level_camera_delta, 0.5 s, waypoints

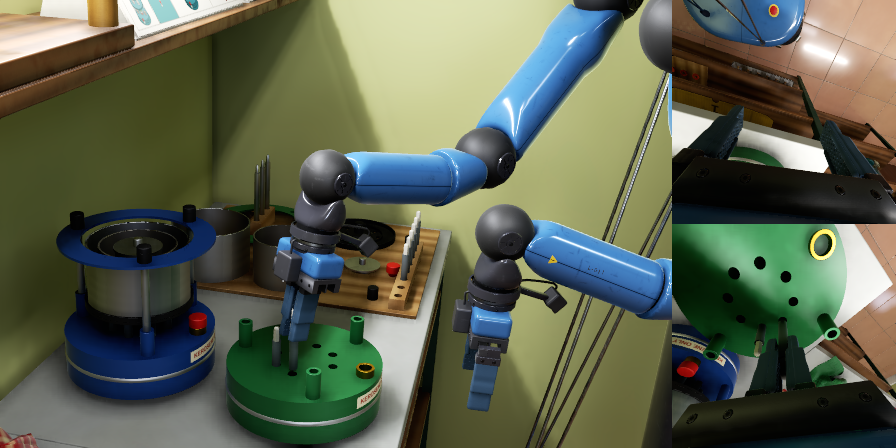R -31 572 1062, -16 98 -13, 61 0 -79, 12. L 226 619 1022, -6 100 0, -8 0 -100, 94. Base. Camera 719, 2 36 93, 100 -5 0

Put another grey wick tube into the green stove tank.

R498506499500500500488 L500500500 B500500500
